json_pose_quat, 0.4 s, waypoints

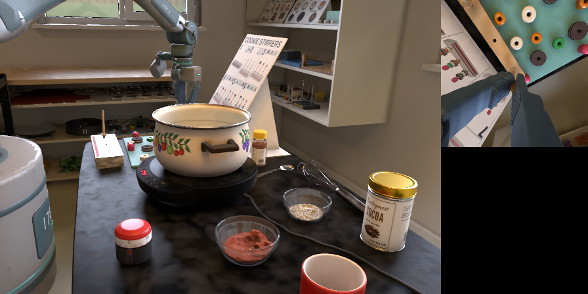R 543 493 107, 0 0 -100, -67 74 0, 4. Base. Camera 284 -710 397, 29 90 -32, 95 -30 2
{"arm": {"position": [0.543, 0.493, 0.107], "rotation": [0.003, -0.360, 0.933, 0.001], "gripper": 0.004}, "base": [0.000, 0.000, 0.000]}

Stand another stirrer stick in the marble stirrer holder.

{"arm": {"position": [0.543, 0.492, 0.130], "gripper": 0.000}}
